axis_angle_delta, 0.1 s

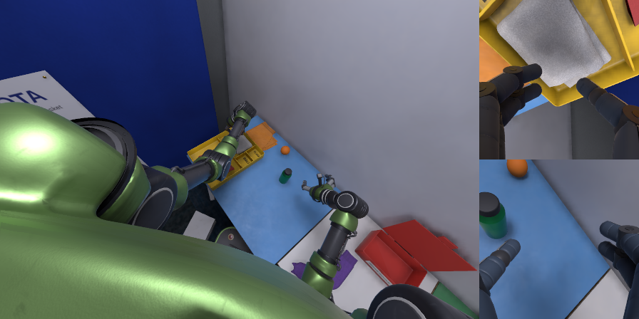R 508 -183 223, 76 6 -65, 41 -82 40, 83, tips 0 -51 145, 12 50 147, -12 50 147. L 675 321 141, 19 4 -98, -36 93 -3, 36, tips 0 27 146, 12 -26 147, -12 -26 147. Base. Camera 94 28 933, 45 21 -87, 42 -91 0

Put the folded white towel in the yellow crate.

right position: -0.7 3.2 1.6; rotation: 0.88 0.22 -0.42 8.4; gripper: 8.4; thumb: 0.0 0.0 0.0; index: 0.0 0.0 0.0; middle: 0.0 0.0 0.0
left position: 0.0 1.5 1.4; rotation: -0.03 -0.17 0.99 10.2; gripper: 3.6; thumb: 0.0 0.1 0.0; index: 0.0 0.0 0.0; middle: 0.0 0.0 0.0
base: 0.0 0.0 0.0
